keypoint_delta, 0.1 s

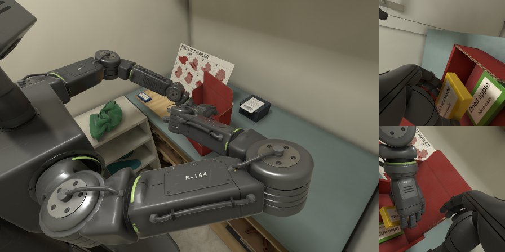R 32 486 521, 24 94 26, 44 -34 83, 66, tips 13 0 104, 18 79 105, 3 78 106, -11 79 102, -23 80 90. L 37 601 623, 47 84 26, -49 0 87, 46, tips 13 -7 105, 18 -66 105, 3 -67 105, -10 -60 102, -23 -61 92. Base. Camera 1488, -4 70 72, 100 6 0

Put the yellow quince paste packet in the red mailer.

R500500500t500500500i500501500m500500500r500500500l500500500 L510505501509500487495500513t501487499i500509499m500505499r500500500l500501500 B500500500
